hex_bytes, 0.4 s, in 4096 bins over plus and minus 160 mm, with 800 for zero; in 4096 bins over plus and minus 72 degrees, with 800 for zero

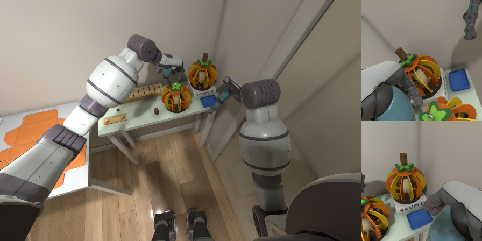R 164 547 434, -47 88 9, 41 12 91, 119, tips 21 -14 152, 30 130 154, 6 130 155. L -32 562 582, 4 100 3, -79 5 -62, 25, tips 21 -27 153, 22 -90 154, 9 -54 93. Base. Camera 758, 0 86 51, 100 0 0

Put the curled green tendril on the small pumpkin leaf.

8008008008008008000008008008008008008008008008006C8A047EA7F27FC869D808017C8800802826801800800800800800800
